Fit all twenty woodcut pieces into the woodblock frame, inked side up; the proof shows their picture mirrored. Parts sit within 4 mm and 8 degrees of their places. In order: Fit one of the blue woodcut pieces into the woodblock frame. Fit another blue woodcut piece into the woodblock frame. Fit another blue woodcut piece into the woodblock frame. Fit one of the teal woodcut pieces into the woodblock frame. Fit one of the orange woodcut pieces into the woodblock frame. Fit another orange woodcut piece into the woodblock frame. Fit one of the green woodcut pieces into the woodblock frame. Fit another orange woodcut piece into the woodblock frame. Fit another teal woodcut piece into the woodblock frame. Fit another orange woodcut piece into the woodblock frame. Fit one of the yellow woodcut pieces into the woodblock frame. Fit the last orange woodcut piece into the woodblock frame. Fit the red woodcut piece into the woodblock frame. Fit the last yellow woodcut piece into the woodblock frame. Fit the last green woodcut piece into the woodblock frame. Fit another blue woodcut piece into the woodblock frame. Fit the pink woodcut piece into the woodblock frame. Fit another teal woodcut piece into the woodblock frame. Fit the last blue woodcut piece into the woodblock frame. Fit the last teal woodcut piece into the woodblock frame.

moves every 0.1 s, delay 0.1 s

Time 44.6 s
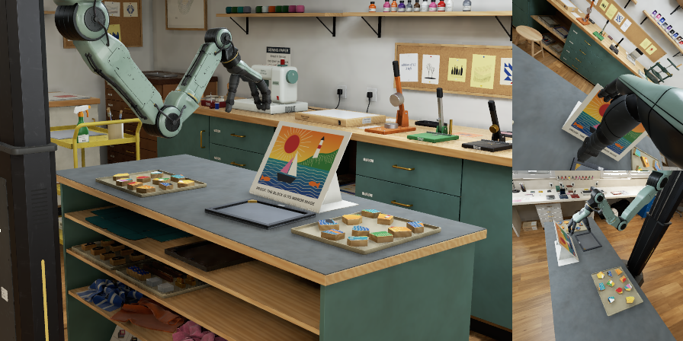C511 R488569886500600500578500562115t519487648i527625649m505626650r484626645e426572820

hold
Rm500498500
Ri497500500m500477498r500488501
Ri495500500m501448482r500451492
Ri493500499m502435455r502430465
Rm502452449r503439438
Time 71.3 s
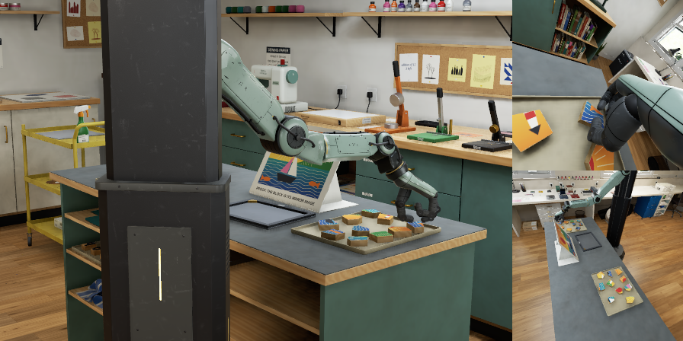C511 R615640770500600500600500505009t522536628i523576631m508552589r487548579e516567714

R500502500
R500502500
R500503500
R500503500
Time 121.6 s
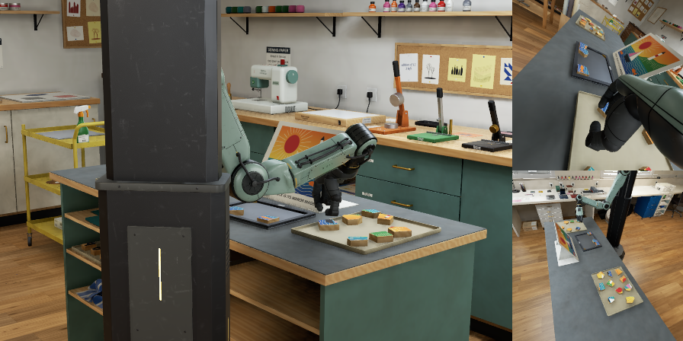C511 R549629752493600499469499595020t522528628i523583630m508552590r487549579e491590689

R540513465500513495500i500501500
R532516473500510495500
R521515482499507496500
R512512490499504497500
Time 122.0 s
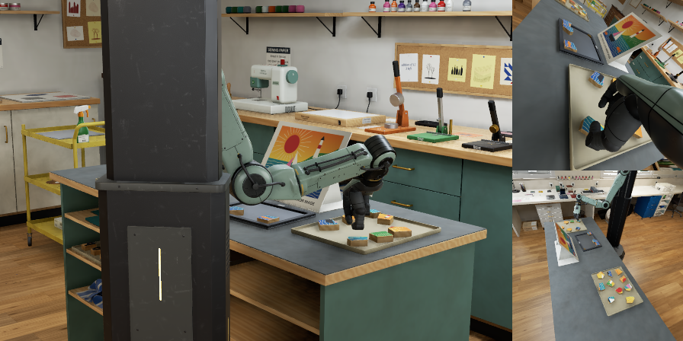C511 R566635738498600501487499599020t522529629i523584630m508552590r487548580e494590683

R505507496
R502502499
hold
hold
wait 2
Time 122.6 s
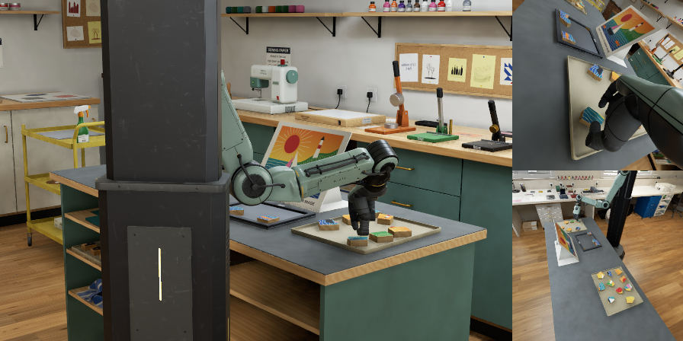C511 R568637736500600500489500599020t522529629i523584630m508552590r487548580e494590682

hold
R499505501
R499509501
R499510501
R500509500
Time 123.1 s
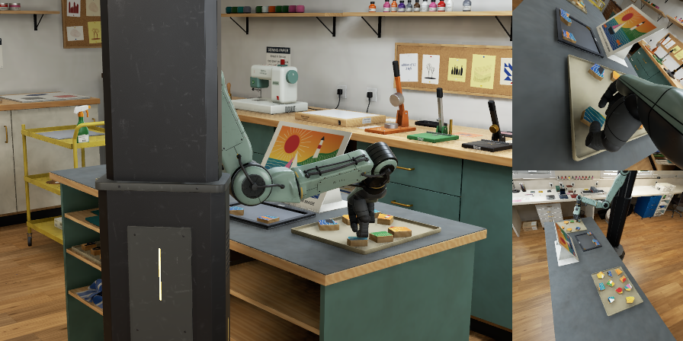C511 R568639736500600500489500599020t522529629i523584630m508552590r487548580e494591682

R500506500
R500504500
hold
hold
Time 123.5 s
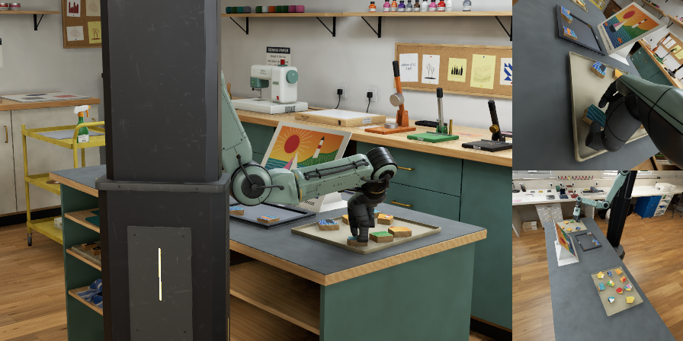C511 R568642736500600500489500599020t522529629i523584630m508552590r487548580e494591682

hold
Rt500504500i500497500
Rt500505500i500495500
hold
Ri500495500
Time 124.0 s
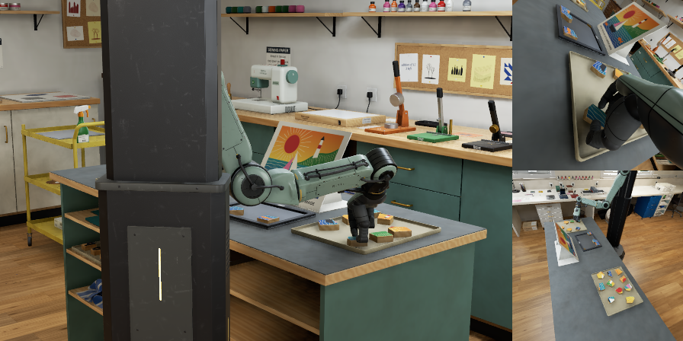C511 R568642736500600500489500599015t522532629i523581630m508552590r487548580e494591682

Rt500499499i500499499
Rt501502498i501496498m500500497r500500497
Rt501505497i501494497m500499496r500500496
Rt501506498
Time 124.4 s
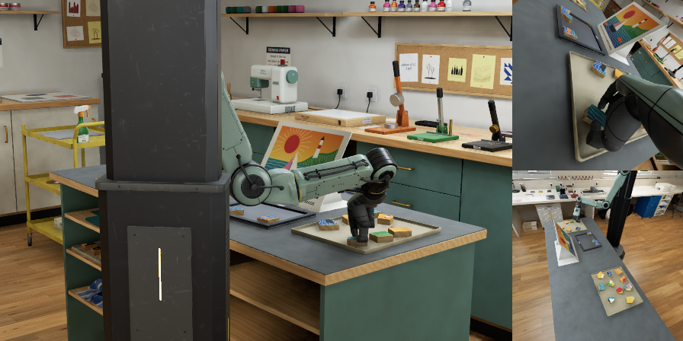C511 R568642736500600500489500599015t522531629i523579630m508552588r487548578e494591682

Rt500508498i501493498m500500496r500500496
Rm500500496
Rm500500496r500500497
Rm500500496r500501497
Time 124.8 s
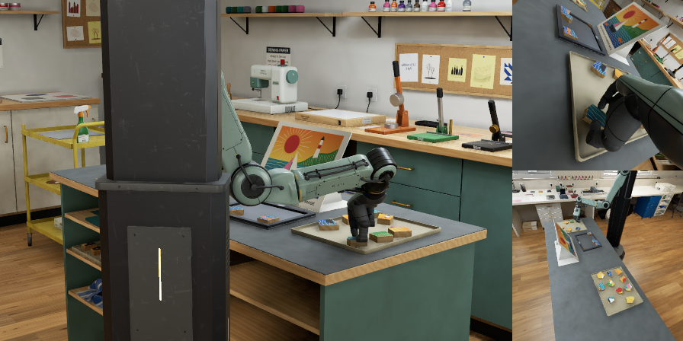C511 R568642736500600500489500599015t523532629i523579630m508552583r487548574e494591682

hold
R500499500m500500496r500501497
R500495500
R500490500m500501497r500501497
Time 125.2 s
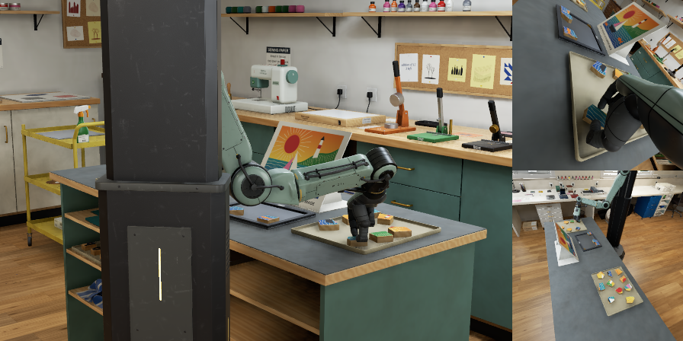C511 R568642736500600500489500599015t522532629i523579631m508552579r487550571e494591682

R500485500
R498482502500501500500
R494481506500502501500m500502499r499501499
R487484514500504501500
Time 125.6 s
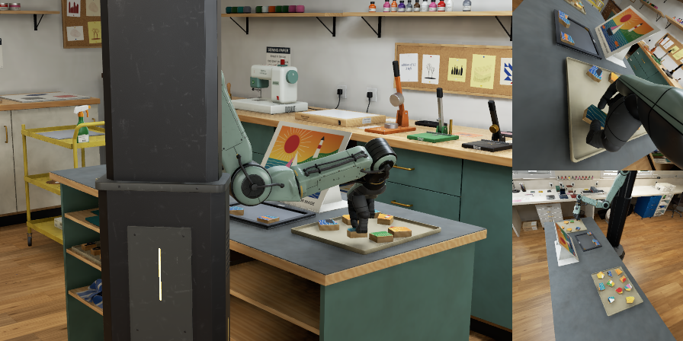C511 R567635737500600500490500600015t522532629i523579631m508553577r487550568e494591682

R481488523500507500500
R471491532500511500500
R463494541500514500500
R458497547500515500500
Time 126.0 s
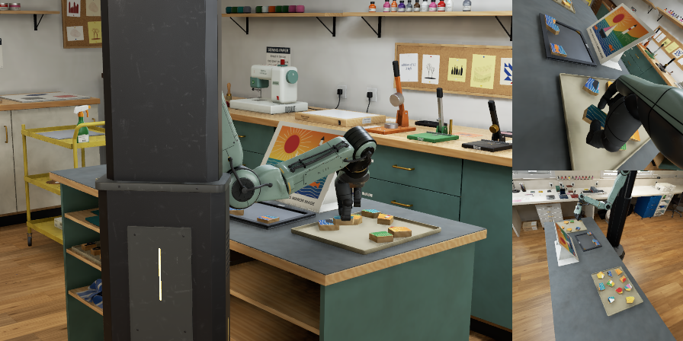C511 R557630748500600500504500600016t522532629i523579631m508554576r486551568e487593683

R457499548500515500500
R458500547501515500500
R459500546501515500500
R460501544501515500500
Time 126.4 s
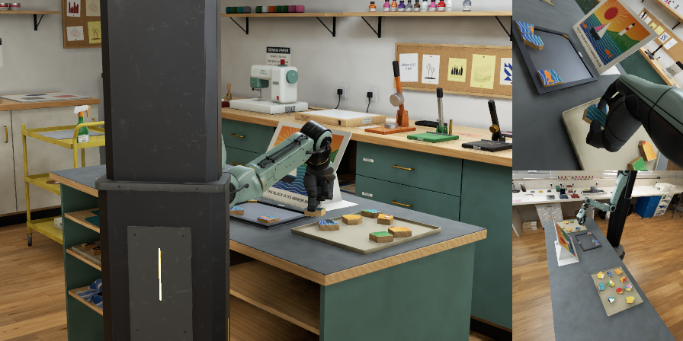C511 R538629769500600499527501596016t522532629i523579631m508554576r486551568e474596685

R461503544501514499500
R462506543501513499500
R467509537501512500500
R474511529501510500500
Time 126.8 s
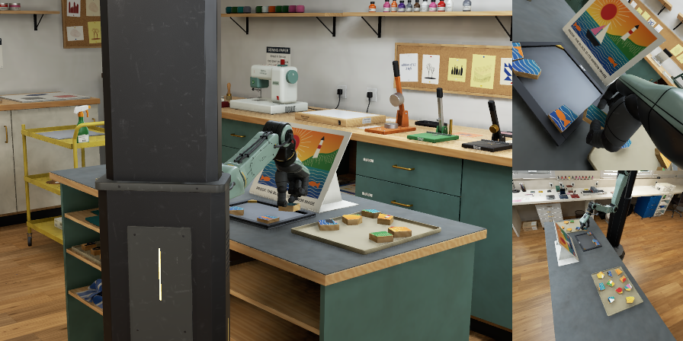C511 R521631788500600499547501588016t522532629i523579631m508554576r486551568e468596688

R483511520501506500500
R490508512501503500500
R496504505
hold
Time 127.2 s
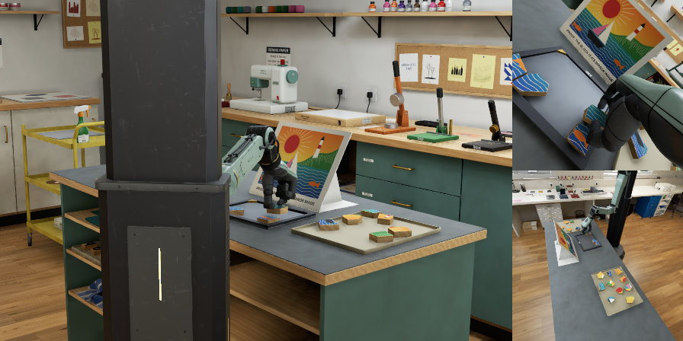C511 R514635795500600499554500584016t522532629i523579631m508554576r486551568e466596691

hold
R500500499
hold
hold
hold
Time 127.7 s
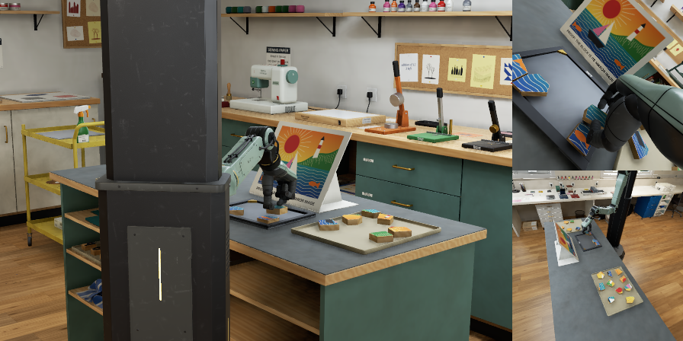C511 R514635795500600500554500584016t522532629i523579631m508554576r486551568e466596691

R500500500500501501500
R500502500501501502500
R501503501502501503500
R501504500
R500504500
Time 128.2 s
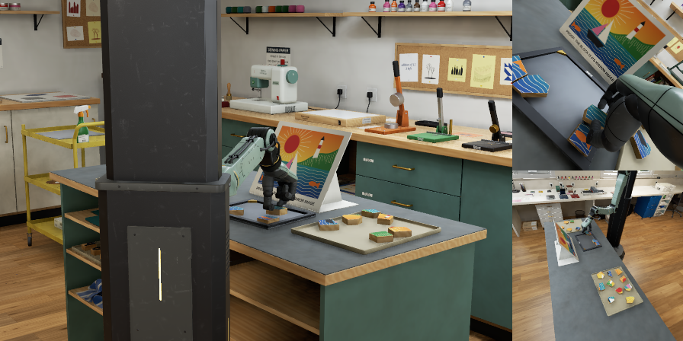C511 R514636796498600501555500583016t522532629i523579631m508554576r486551568e466596691

R500505500
R500505500
R500505500
R500505500
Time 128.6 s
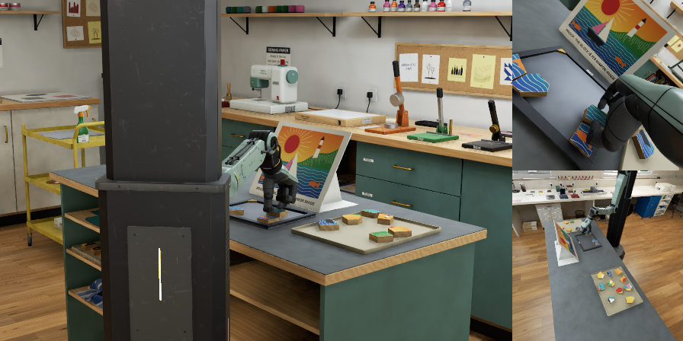C511 R514638796497600502555500583016t522532629i523579631m508554576r486551568e466596691

R500504500
R500503499
R500502498
R500502496
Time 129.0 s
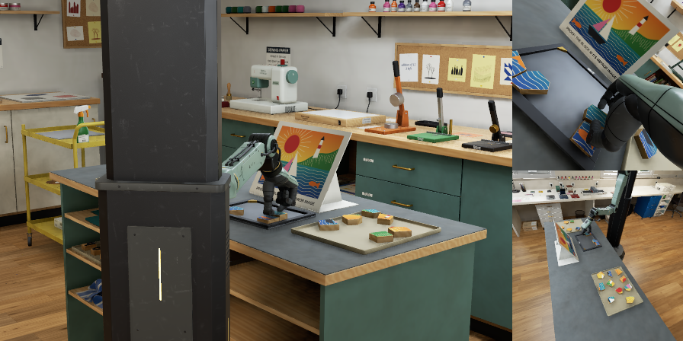C511 R514640796497600501555500583016t522532629i523579631m508554576r486551568e466596690

hold
hold
R500500499
hold
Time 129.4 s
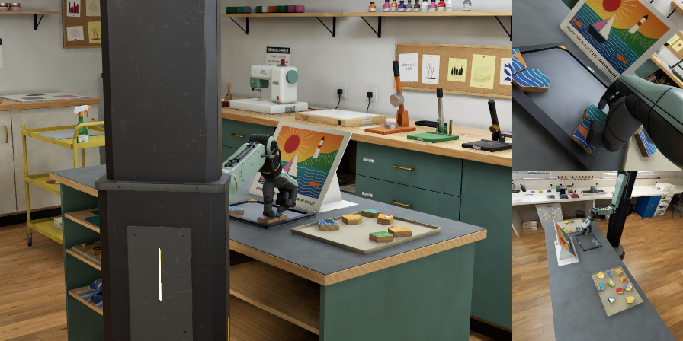C511 R514641795497600502555500583016t522532629i523579631m508554576r486551568e466596689

hold
Rt501507497i501494498
Rt500503499i500497499
Rt500499500i500501500
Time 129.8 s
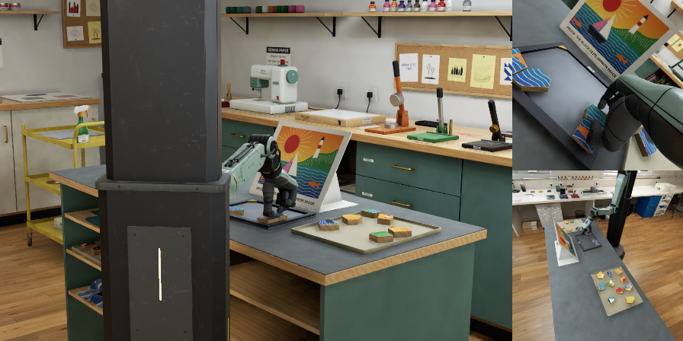C511 R514641795497600502555500583016t522532629i523579631m508554576r486551568e466596689

hold
Rt500498500
Ri500502500
Rt500497500i500503500
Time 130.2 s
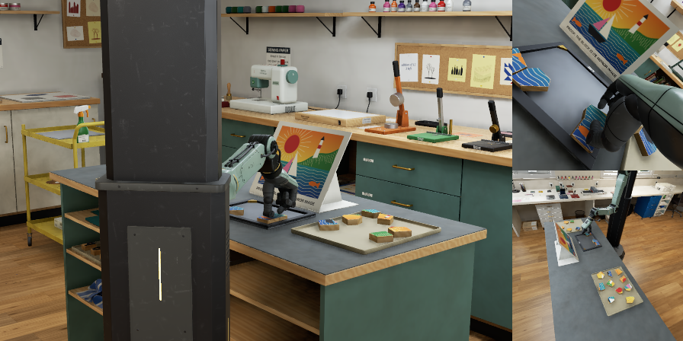C511 R514641794497600502555500583018t522530629i523580631m508554576r486551568e466596689

Rt500498500i499503500m500499505r500498505
Rt500499500m500498509r501497507
R500497500m500498509r501497508
R500493500m500499508r501499507
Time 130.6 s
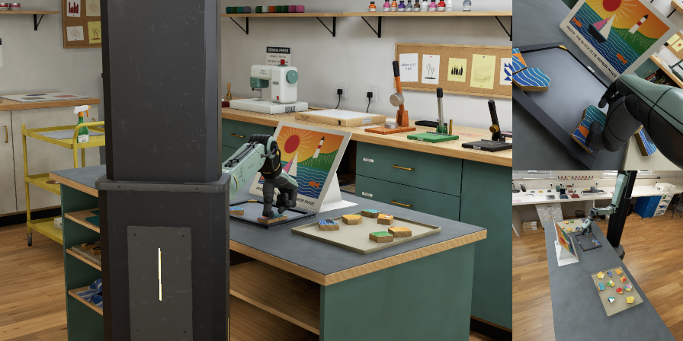C511 R514641794497600502555500583020t522528629i523583631m508553582r486549573e466596689

R500490500m500500505r500500505
R500489500
R500493500m500500502
Rr500500501
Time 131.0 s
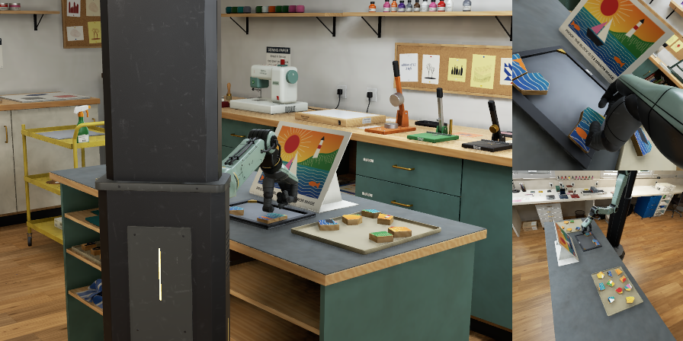C511 R514636794497600502555500583020t522528629i523584631m508552589r487548579e466596690

R500500500
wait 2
R500499500
Re501504502
Re502509503
R500499500e502512504
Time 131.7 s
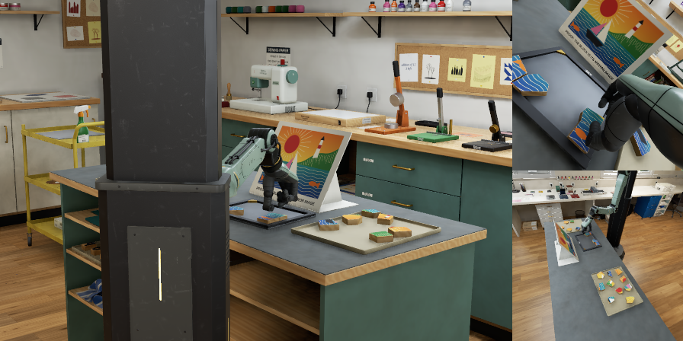C511 R514636794497600502555500583020t522528629i523584631m508552590r487548580e466597690

Re502514504
Re503516505
R500500500e503518506
Re503518507
